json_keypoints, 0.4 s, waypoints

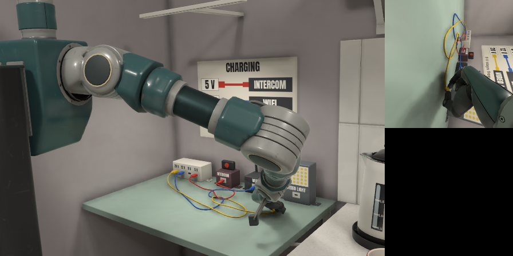R 501 -420 11, 64 -38 -67, 55 84 4, 2, tips 17 34 106, 18 57 108, 7 44 63, -11 43 56, -22 42 51. Base. Camera -595 -589 455, 92 36 -17, 35 -93 -5
{"arm": {"points": [424.7, -374.5, 91.3, 495.2, -429.4, 10.5, 507.0, -411.4, 11.4], "thumb": [17.5, 33.9, 106.5], "index": [18.4, 56.5, 108.3], "middle": [6.8, 44.5, 63.1], "ring": [-10.5, 43.1, 56.1], "little": [-21.9, 42.1, 51.0]}, "base": [0.0, 0.0, 0.000]}

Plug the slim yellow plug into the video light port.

{"arm": {"points": [422.2, -374.8, 86.3, 493.4, -429.1, 5.8, 504.3, -412.3, 6.6], "thumb": [18.4, 39.9, 103.5], "index": [19.4, 51.2, 105.6], "middle": [6.8, 44.5, 63.0], "ring": [-10.8, 43.3, 55.8], "little": [-21.4, 42.1, 51.0]}, "base": [0.0, -0.1, 0.000]}
